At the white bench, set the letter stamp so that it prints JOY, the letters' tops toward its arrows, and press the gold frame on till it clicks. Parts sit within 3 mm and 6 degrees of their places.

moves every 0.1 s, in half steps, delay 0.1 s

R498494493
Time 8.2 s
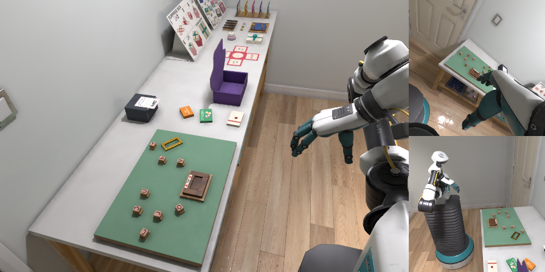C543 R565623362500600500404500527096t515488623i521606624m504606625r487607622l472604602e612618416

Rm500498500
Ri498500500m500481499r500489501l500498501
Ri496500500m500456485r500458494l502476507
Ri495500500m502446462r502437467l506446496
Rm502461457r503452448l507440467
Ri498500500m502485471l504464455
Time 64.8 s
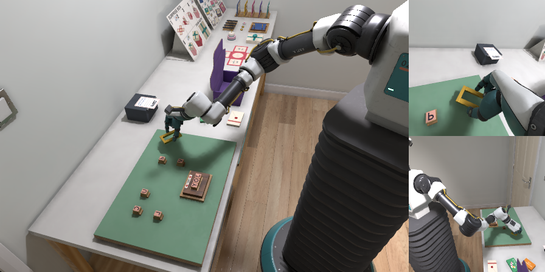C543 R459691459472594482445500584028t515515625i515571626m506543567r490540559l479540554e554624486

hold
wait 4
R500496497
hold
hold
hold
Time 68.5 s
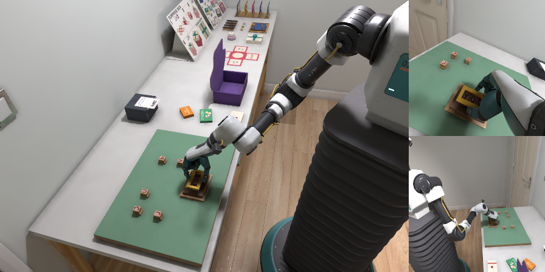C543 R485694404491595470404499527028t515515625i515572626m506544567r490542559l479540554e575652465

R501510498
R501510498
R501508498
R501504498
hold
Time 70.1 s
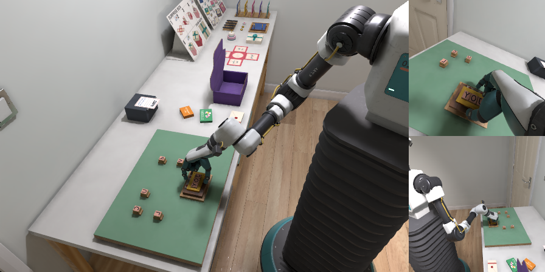C543 R485695404491595470404499527037t515510624i515582626m506543572r490542562l478539558e576652464

Ri500499500m500500501
Rr500499501
Rr500499501
Rl501500500
Rr500499501
Rt500511500i500488500r500499501
hold
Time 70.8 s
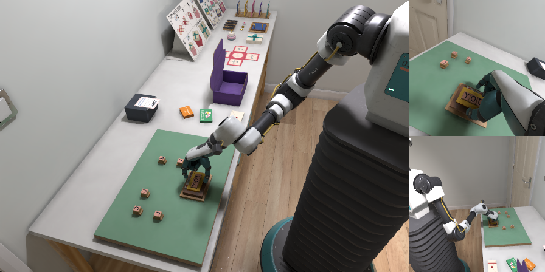C543 R486694404491595470404499527036t515511625i515582626m506543574r490541565l479539559e575652465

Rt500511500i500487500r500500501
Rt500509500
Rt501510498i502487497m500500499r500500499l500500499
Rt500503499i500498499m500500501r500499500l500500501
Rt500501500m500500501r500500501l500500501
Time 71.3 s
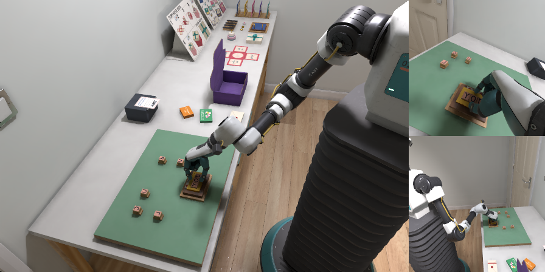C543 R485694404491595470404499527011t515528624i515564625m506543574r490540566l479539559e575652465

R501502498t499499501r500500501
R500506497
R500510497
R500510497
R501514498501502498500
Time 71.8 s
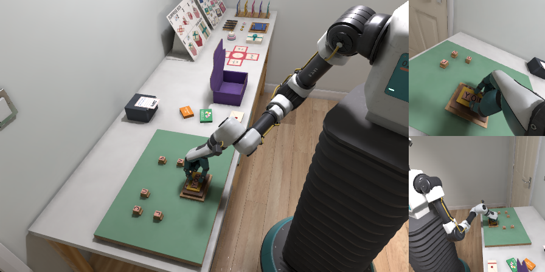C543 R485695404491595470404499527011t515528625i515565625m506543575r490540566l479539560e576652464

R501518498
R500522500
R500528500
R500530500i500501501
R500532500
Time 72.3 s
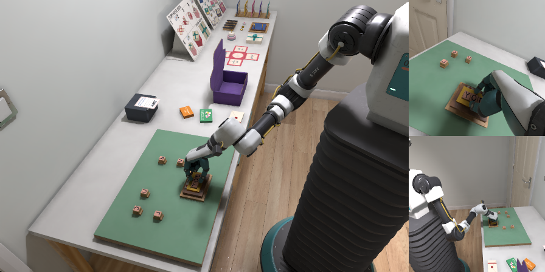C543 R486695404491595469404499527010t515529624i515565625m506543575r490540566l479539560e576653463

hold
R497500498500500500500t499499500
hold
R498500496i499502500
hold
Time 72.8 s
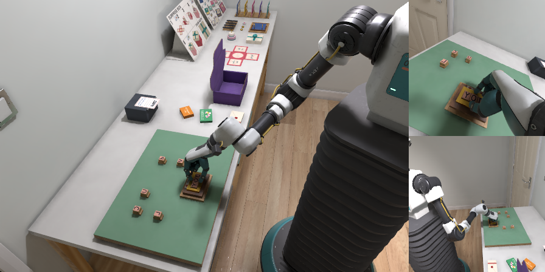C543 R485695404491595469404500526012t515527624i516564626m506543575r490540566l479539560e575652464

Rt501502501
R504502498i500499500
Rt501497501i500504500
R504502501501502498500t501482500i500516500
R506498499t501474499i500519500
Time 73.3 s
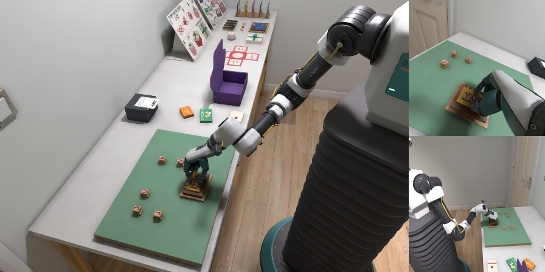C543 R485695404491595469404499527011t515528625i515566626m506543575r490540566l479539560e575652464

R506490499t500473498
R502476497t499491499
R498458496t499502500i500502500
R493440492t500506501
R488422489
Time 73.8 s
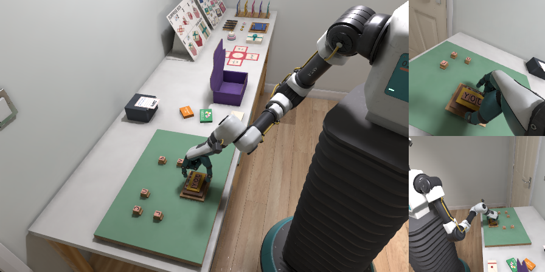C543 R486691404491595470404500527045t515504624i515585626m506543575r490540566l479539560e575651465

R482412487t500502500
R481410486
R482412484
R487428488
R490446490
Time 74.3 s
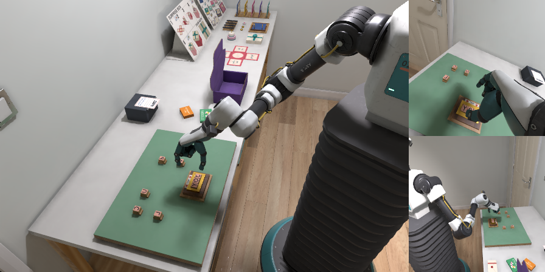C543 R482672401491595469404500527041t515508624i515585626m506543575r490540566l479539560e563646468

R495470494
R498486496
hold
hold
hold
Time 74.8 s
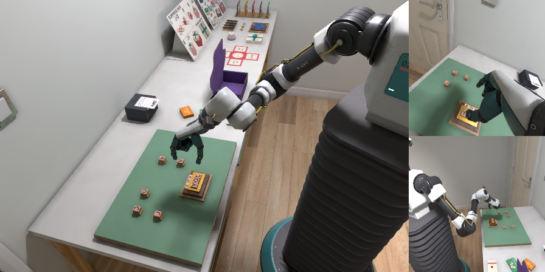C543 R480665400491595470404500527041t515508624i515585626m506543575r490540566l479539560e558643468

hold
hold
hold
hold
hold
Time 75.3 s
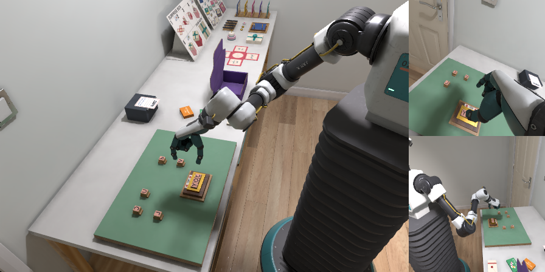C543 R480665400491595470404500527041t515508624i515585626m506543575r490540566l479539560e558643468

hold
hold
hold
hold
hold
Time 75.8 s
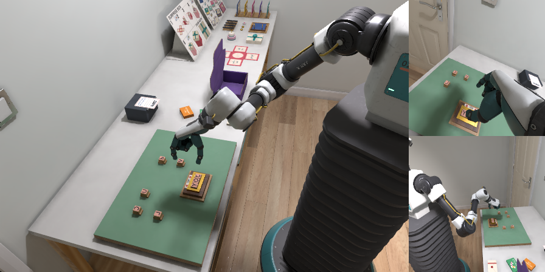C543 R480665400491595470404500527041t515508624i515585626m506543575r490540566l479539560e558643468

done
